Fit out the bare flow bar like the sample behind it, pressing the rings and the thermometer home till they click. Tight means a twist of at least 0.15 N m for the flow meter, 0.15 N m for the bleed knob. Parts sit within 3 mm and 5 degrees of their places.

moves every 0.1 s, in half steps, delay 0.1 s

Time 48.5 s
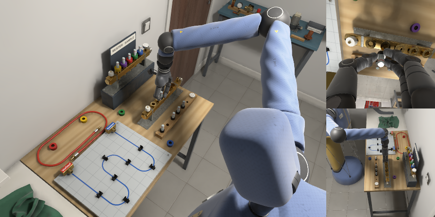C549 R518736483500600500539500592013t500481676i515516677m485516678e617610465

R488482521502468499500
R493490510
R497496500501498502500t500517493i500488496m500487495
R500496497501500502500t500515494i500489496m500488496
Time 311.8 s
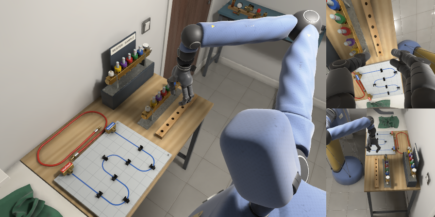C549 R537711458500600500562500421054t500461676i515538678m485538678e643607457

hold
hold
hold
hold
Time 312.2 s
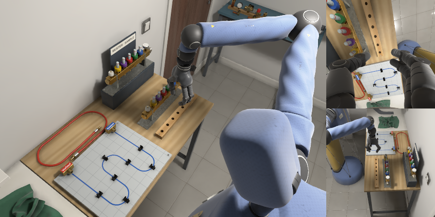C549 R537711458500600500562500421054t500461676i515538678m485538678e643607458

hold
hold
hold
hold
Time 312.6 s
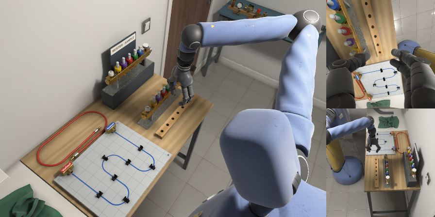C549 R537711458500600500562500421054t500461676i515538678m485538678e643607458

done
